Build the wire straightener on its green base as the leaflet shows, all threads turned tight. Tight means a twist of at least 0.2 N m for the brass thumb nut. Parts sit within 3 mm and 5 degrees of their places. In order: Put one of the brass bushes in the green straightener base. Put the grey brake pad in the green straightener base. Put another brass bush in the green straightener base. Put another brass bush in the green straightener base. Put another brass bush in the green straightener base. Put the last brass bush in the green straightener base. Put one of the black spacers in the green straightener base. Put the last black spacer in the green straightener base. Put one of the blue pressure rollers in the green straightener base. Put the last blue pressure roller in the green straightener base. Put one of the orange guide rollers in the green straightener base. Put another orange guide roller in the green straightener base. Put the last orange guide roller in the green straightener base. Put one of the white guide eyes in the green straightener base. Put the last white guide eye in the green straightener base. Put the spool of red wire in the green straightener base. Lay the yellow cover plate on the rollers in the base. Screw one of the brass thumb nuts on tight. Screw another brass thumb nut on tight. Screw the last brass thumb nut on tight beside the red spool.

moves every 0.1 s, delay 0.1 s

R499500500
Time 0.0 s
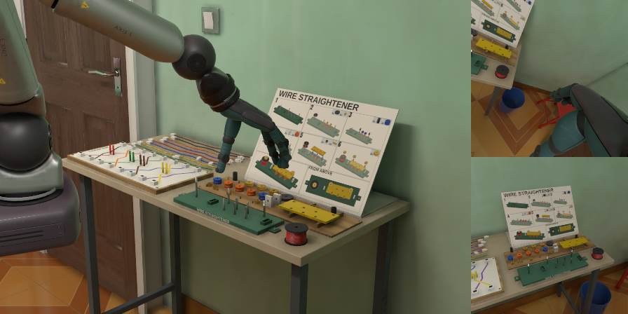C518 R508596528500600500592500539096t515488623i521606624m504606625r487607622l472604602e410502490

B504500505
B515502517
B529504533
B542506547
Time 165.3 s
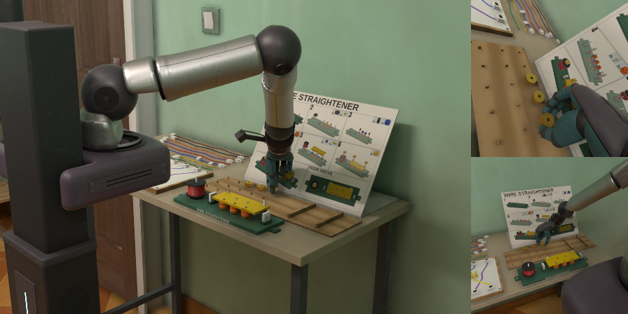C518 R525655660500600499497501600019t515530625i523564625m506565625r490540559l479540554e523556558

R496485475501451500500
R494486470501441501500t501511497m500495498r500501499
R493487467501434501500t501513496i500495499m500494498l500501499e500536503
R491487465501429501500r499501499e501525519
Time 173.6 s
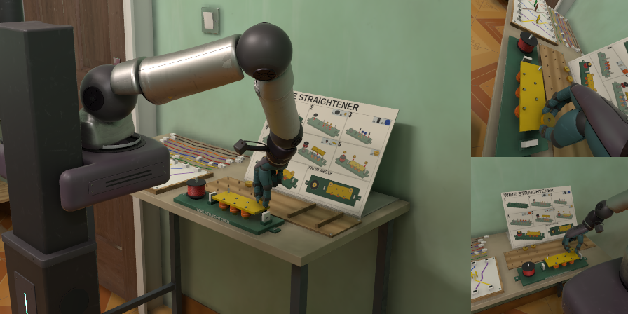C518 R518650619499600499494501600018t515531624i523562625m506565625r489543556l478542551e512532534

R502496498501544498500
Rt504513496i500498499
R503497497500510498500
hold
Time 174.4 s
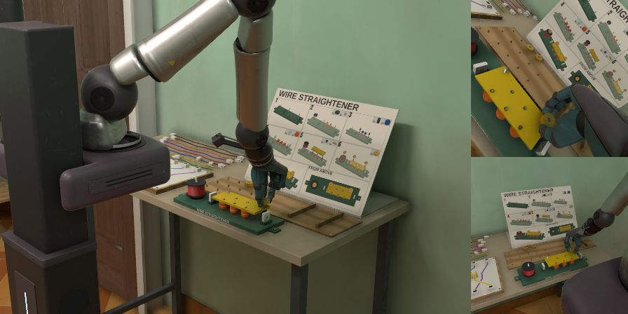C518 R518650619500600501541499591018t517531624i524563625m506566625r489543556l478542551e508519554

Rt500501500i500499500m500499500
Rt500498500i500502500m500502500
Rt500496500i500504500m500504500
Rt500491500i500508500m500508500r500499501l500499501
Rt499491500i500509500m500507500r500500503l500500503
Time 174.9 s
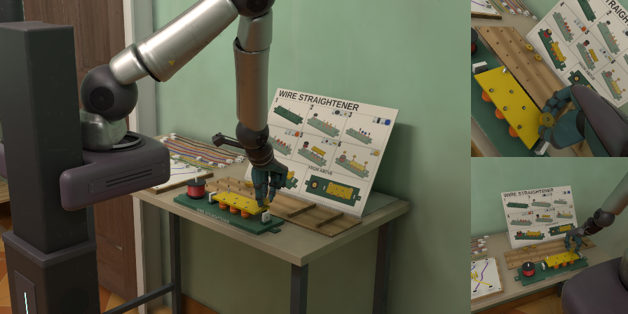C518 R518649619500600501541499591027t517527624i524568625m506571626r490543556l478541551e508518554

Ri500506500m500503500r500499504l500499503
Rt499497500r501497504l501498506
Rt499499500r501498504l501499503
Rr500498504l500500503
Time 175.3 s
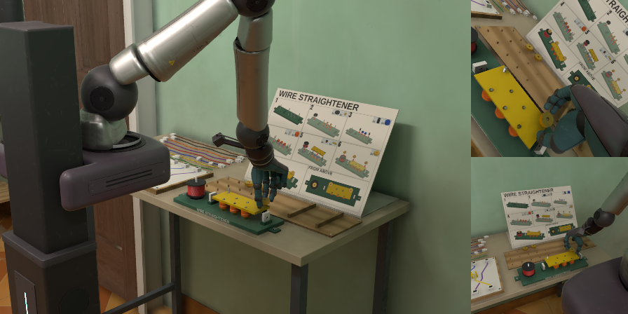C518 R518649619500600500541500591038t516520624i524574625m506574626r490540562l478540557e508518554

R498500500500492500500r500500502l500500502
R497500501500473501500r500500502l501499503
R498500500500453500500r500500502l501500501e515562411
R502499498500440499500r500500502l501500501
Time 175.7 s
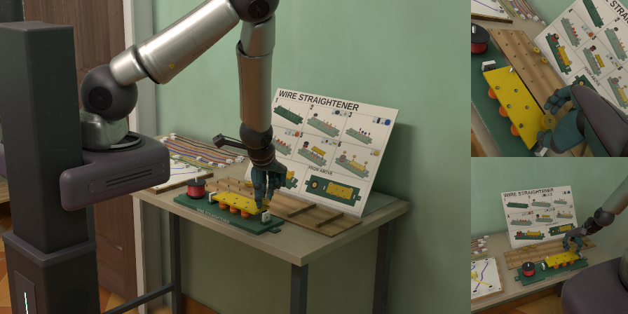C518 R517650620498600500519501598038t515520624i524574625m506574626r490540565l479539559e510525543

R505497496501434498500r500501501
R506496496501431499500i500499500
R504497497501428500500
R501498499501426501500
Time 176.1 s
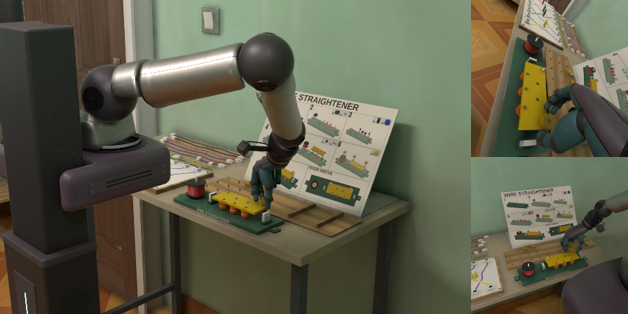C518 R518650619501600499448501586038t515520624i524574625m506574626r490540566l479539560e515553524

R499498500501424501500
R499499500500424501500
R498499500500424501500
R498498501499424501500
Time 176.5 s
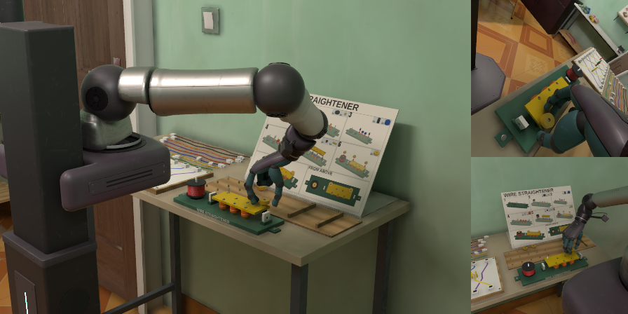C518 R519650619501600501402501520038t515520624i524573625m506574626r490540566l479539560e522563540

R498498501499424501500
R499498501499424500500
R499499501499424500500e501492555
R499499501499424500500
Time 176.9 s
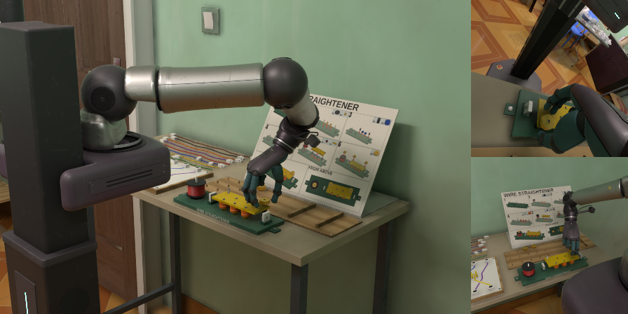C518 R518649619500600501419501442038t515520624i524573625m506574626r490540566l479539560e524562559

R499499501498423500500
R499498501499423499500
R499498501499423499500e495478523
R499498500499424499500
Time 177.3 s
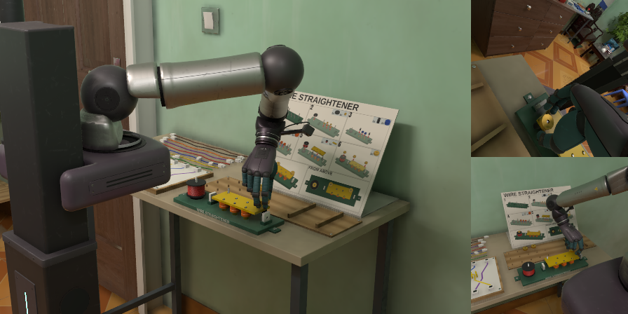C518 R519649619500600501489501401038t515520624i524573625m506574626r490540566l479539560e522557570

R499499500499424499500
R499499501499424500500e495473496
R498499500499424500500
R498499500499425500500
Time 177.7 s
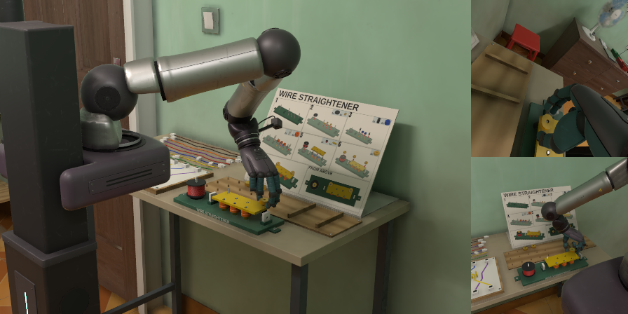C518 R519649619500600500574500432038t515520624i524573625m506574626r490540566l479539560e521548569

R498499500500425500500e493468468
R498499499500425500500
R498499499500424500500e488469452
R498499499500424499500
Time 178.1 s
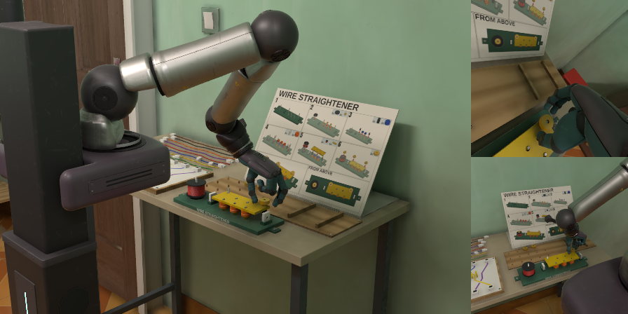C518 R519649620500600500600500498038t515520624i524573625m506574626r490540566l479539560e518538559

R498499499501424499500e483473445
R497499499501424500500e481476449
R498499498500424500500
R499499497500424500500
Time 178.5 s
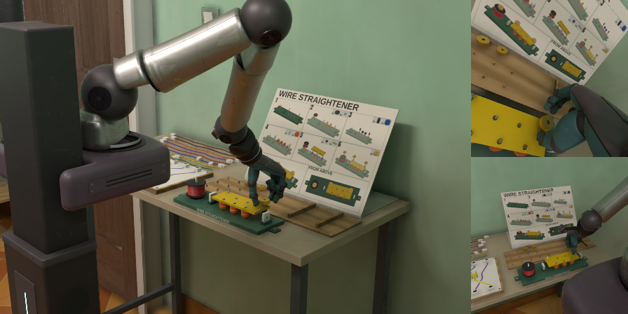C518 R518649620500600500569500573038t515520624i524573625m506574626r490540566l479539560e513529544

R500499496500424500500
R500499496500425500500
R501499495500425500500e507513499
R501499496500425501500e513520511
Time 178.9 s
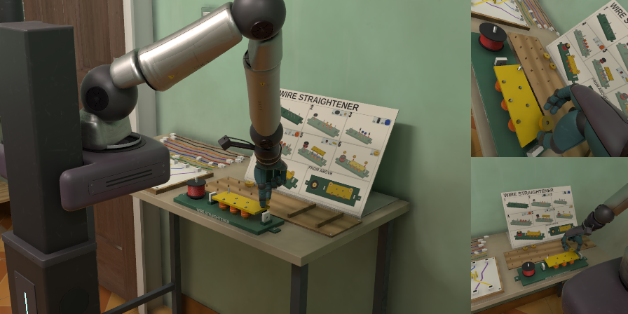C518 R518649620501600500493500600038t515520624i524573625m506574626r490540566l479539560e512529540

R501499497500425501500e517524523
R502499498500425501500
R502499499500425501500
R502499500500425501500
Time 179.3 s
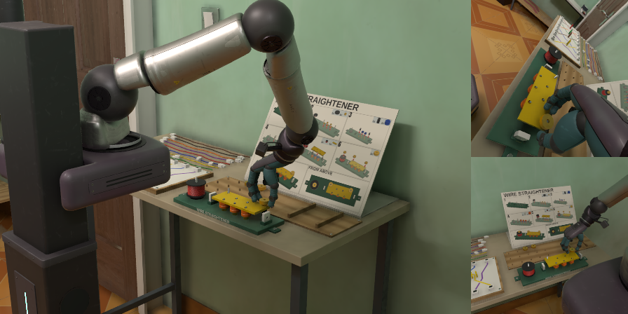C518 R518649619501600500421500562038t515520624i524573625m506574626r490540566l479539560e517536548

R501499500499425501500
R501499501499425500500
R501498502499425500500
R501498502499425500500
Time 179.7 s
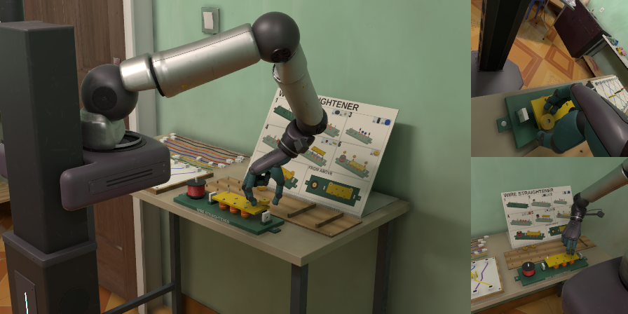C518 R518650619501600501401501484038t515520624i524573625m506574626r490540566l479539560e519542564

R500498502499425500500
R500499502499425500500
R500499503499427500500
R500498503499445500500
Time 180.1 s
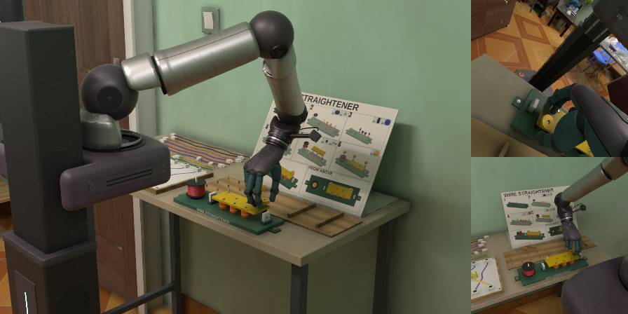C518 R519649619500600501452500412038t515520624i524573625m506574626r490540566l479539560e517541579

R500498503499467500500
R500499501
hold
hold
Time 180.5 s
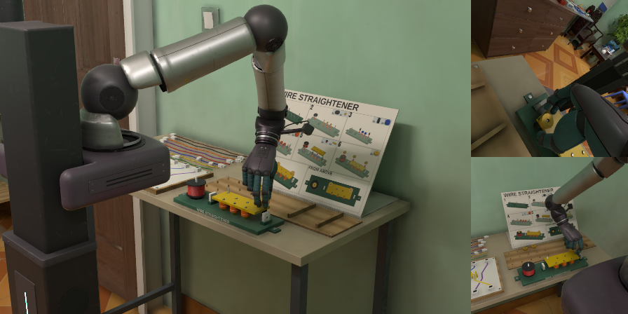C518 R519649620500600500471500404038t515520624i524573625m506574626r490540566l479539560e515539583

hold
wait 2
Rt500505500i500495500m500495500
hold
Rt500505500i500495500m500494500
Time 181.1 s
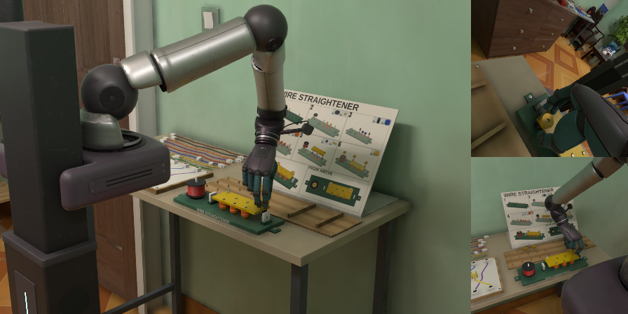C518 R519649620500600500471500404033t515523624i524571625m506571626r490540566l479539560e515539583

Rt500504500i500495500m500494500
Rt500504500i500495500m500494500
Rt500504500i500495500m500494500
Rt500504500i500495500m500499499
